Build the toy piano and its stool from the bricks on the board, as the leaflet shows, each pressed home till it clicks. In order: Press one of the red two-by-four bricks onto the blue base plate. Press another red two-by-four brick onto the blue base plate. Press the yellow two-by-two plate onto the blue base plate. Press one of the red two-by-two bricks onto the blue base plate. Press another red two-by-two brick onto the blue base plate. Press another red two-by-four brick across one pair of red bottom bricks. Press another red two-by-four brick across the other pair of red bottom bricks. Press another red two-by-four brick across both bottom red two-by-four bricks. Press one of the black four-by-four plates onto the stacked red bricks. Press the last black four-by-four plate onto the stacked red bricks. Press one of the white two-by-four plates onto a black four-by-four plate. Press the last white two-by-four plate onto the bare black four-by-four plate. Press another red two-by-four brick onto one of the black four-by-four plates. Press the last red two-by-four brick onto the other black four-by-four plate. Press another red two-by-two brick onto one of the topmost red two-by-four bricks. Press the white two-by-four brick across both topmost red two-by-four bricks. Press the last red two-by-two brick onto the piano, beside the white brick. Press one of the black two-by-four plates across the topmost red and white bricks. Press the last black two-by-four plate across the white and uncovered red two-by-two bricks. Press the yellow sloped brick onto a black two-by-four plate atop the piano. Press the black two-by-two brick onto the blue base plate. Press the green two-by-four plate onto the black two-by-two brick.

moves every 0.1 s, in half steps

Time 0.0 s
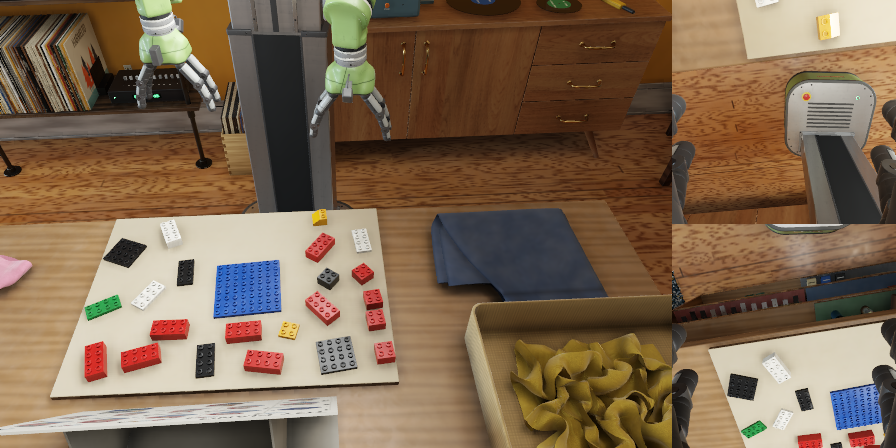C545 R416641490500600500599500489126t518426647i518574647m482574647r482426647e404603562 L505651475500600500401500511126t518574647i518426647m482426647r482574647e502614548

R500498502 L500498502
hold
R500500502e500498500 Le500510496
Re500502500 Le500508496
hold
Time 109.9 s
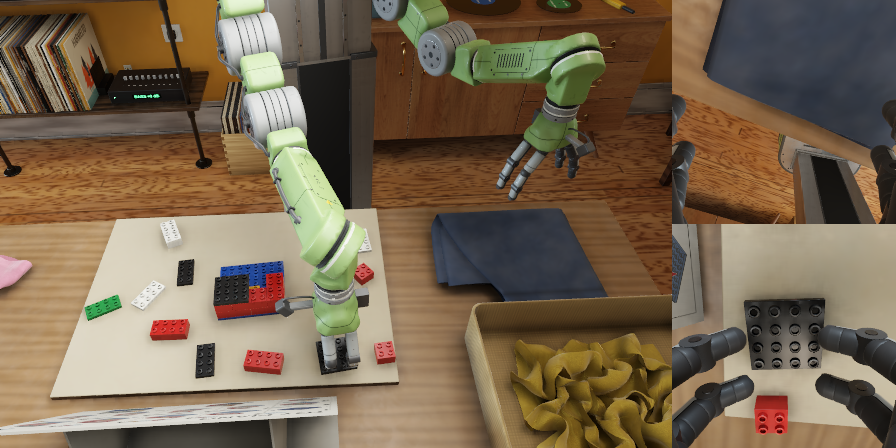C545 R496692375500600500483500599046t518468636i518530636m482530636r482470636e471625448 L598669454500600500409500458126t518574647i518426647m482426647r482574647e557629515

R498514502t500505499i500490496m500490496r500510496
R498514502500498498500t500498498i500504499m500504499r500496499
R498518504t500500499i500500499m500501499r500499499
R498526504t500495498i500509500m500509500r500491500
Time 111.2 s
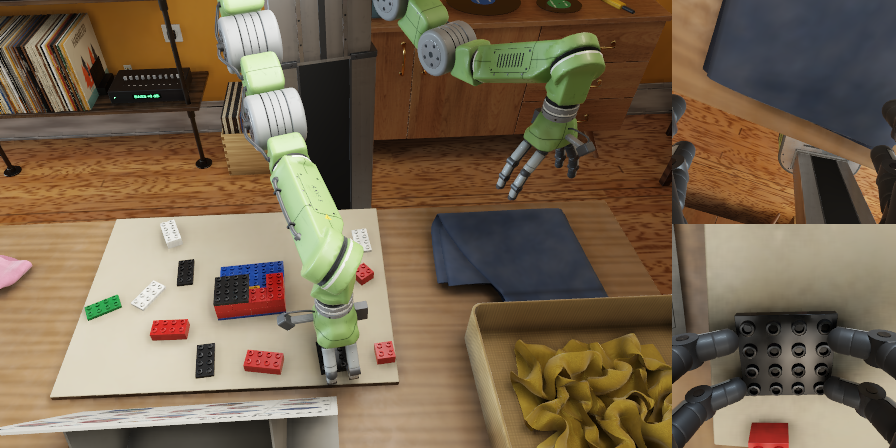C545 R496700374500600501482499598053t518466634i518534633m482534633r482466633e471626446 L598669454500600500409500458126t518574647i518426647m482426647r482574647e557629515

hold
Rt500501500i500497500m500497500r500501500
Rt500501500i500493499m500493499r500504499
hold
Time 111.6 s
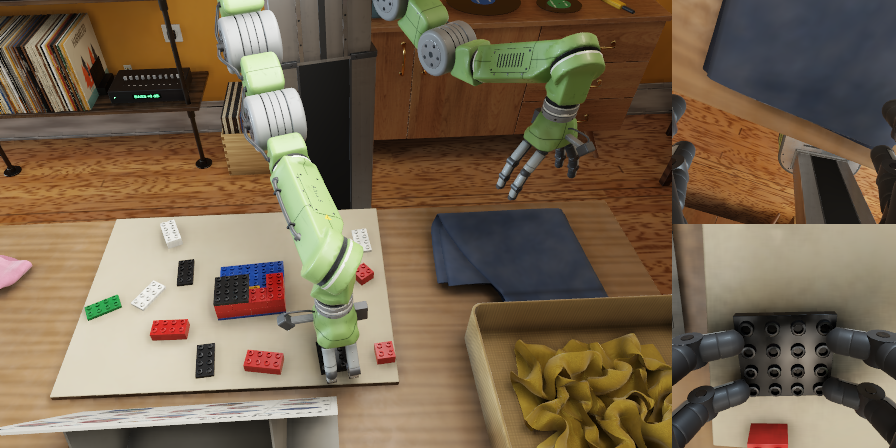C545 R496700375500600501482499598049t518469632i518533632m482533632r482469631e471626446 L597669454500600500409500458126t518574647i518426647m482426647r482574647e557629515

hold
R498508502
hold
R498502502
R498496502t500503500i500493499r500506499
R496482504i500493499m500493499r500507499
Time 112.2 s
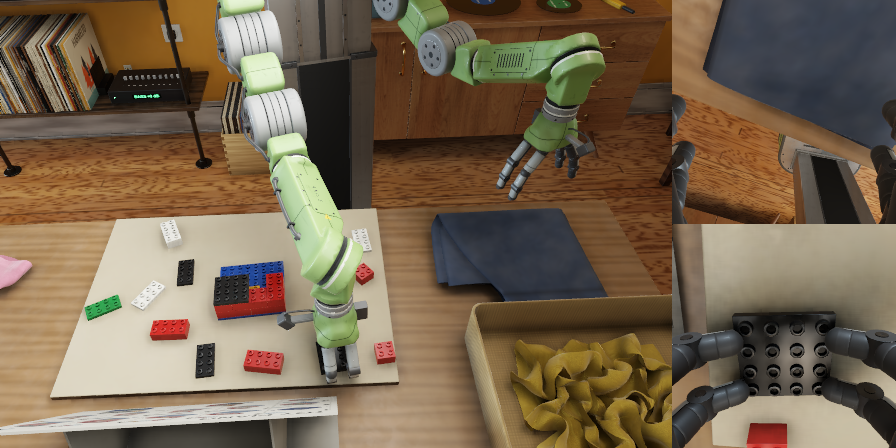C545 R496700375500600501482499598049t518468632i518533632m482533632r482468632e471626447 L598669454500600500409500458126t518574647i518426647m482426647r482574647e557629515

R491468509t500505499i500492498m500492498r500508498
R472456525498502500500i500492498m500491498r500509498
R456448545t500506498i500491497m500490497r500510497
R438442560500504500500
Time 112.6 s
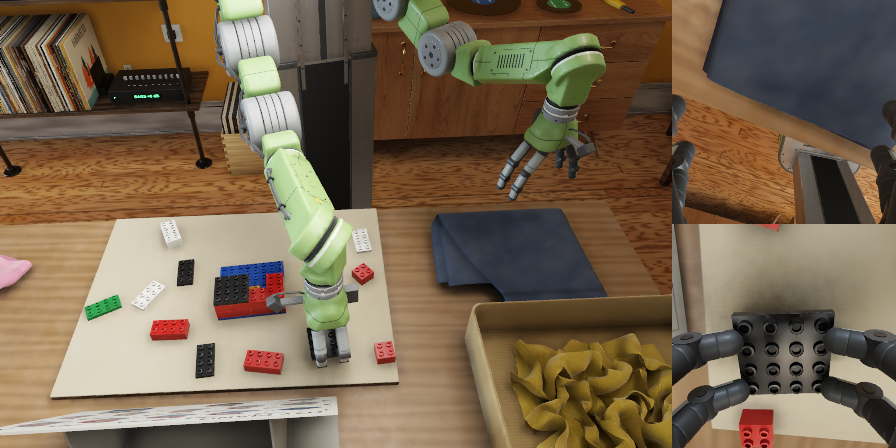C545 R491692379501600499483501599048t518468633i518532632m482532633r482468632e467631454 L598669454500600500409500458126t518574647i518426647m482426647r482574647e557629516

R425440572
R415456579502506502500i500492498
R412478581504506502500
R421498574504506502500
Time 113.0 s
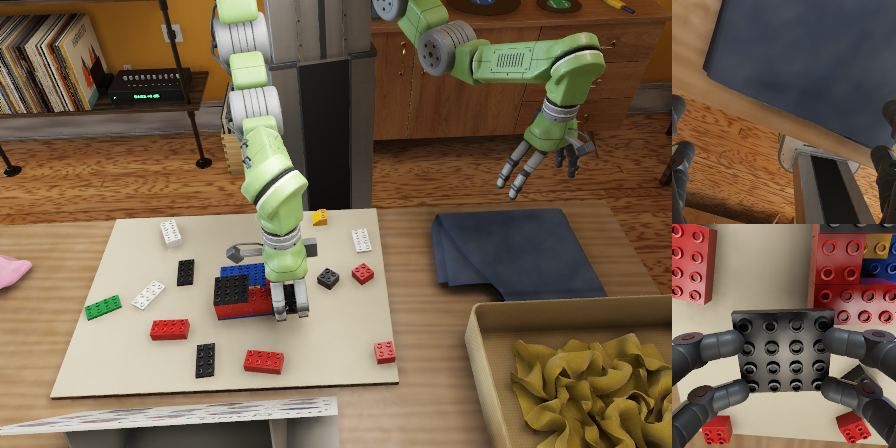C545 R474683395501600498487502599047t518469633i518531632m482532633r482468632e458637470 L597669454500600500409500458126t518574647i518426647m482426647r482574647e557629515

R437508558
R456510541
R473508527
R487504513
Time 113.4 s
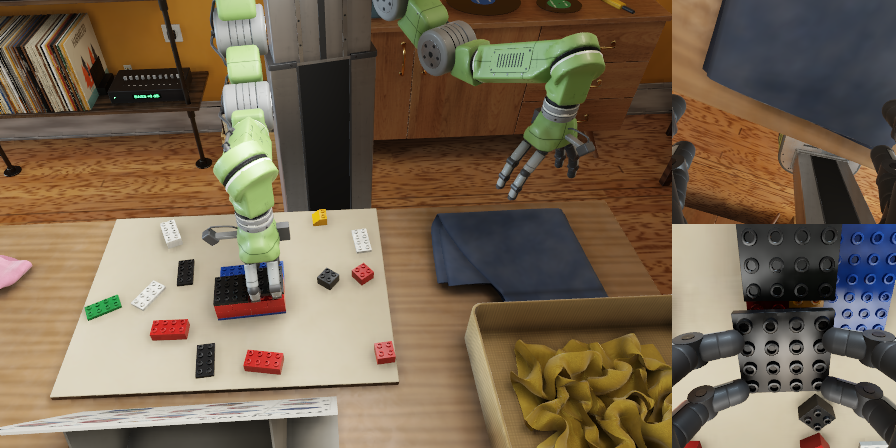C545 R464684405500600499488501599047t518469633i518531632m482532633r482468632e454640479 L597669454500600500409500458126t518574647i518426647m482426647r482574647e557629515

hold
hold
R502506502504502498500
R504512502505502493500
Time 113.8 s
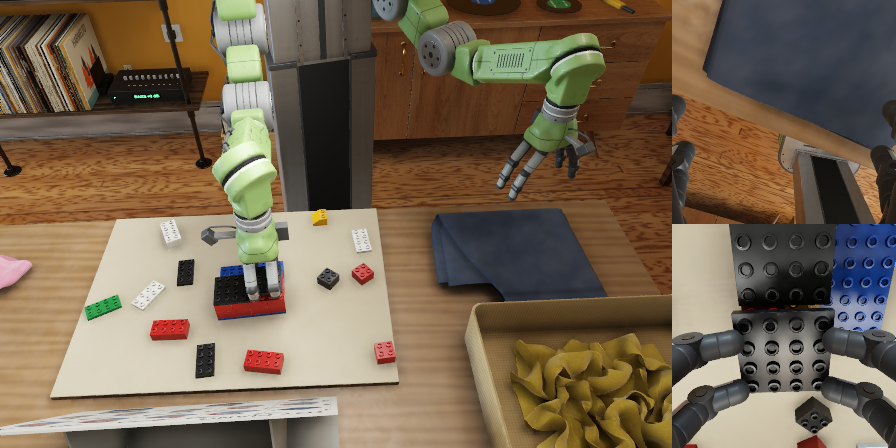C545 R464685405501600501489500599047t518469633i518531632m482532633r482468632e454640479 L597669454500600500409500458126t518574647i518426647m482426647r482574647e557629515

R502514502
R498512502
R496506502
R496502500
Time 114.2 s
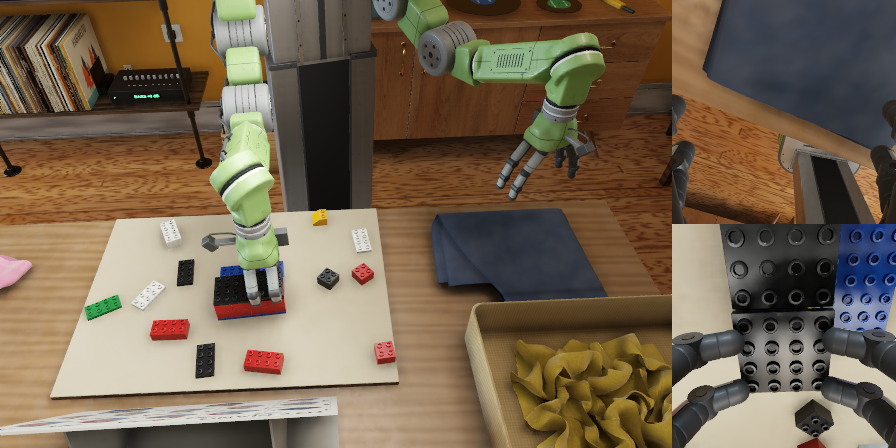C545 R464687405503600502489498599047t518469633i518531632m482532633r482468632e453641479 L597669454500600500409500458126t518574647i518426647m482426647r482574647e557629515

R496502500
R498506502
R498518504
R498530504504500500500
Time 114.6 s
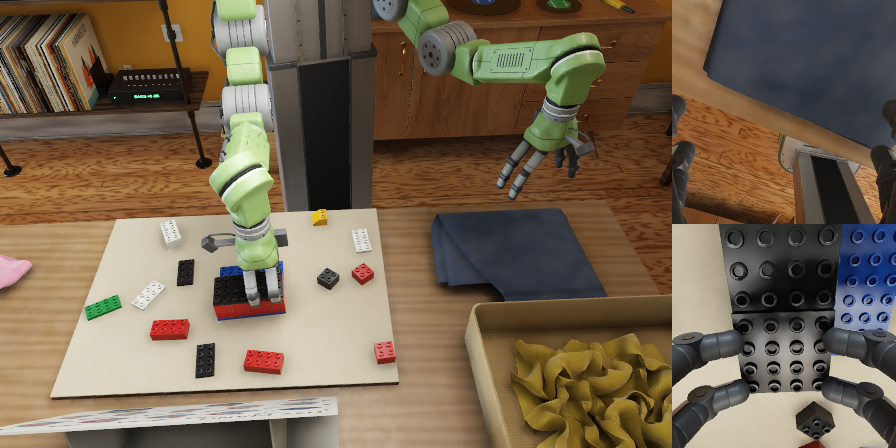C545 R464688405503600502489499599047t518469632i518532632m482533633r482469632e453641479 L598669454500600500409500458126t518574647i518426647m482426647r482574647e557629515

R499540506508500501500
R499548508510500501500
R499548508510500501500i500490497
hold
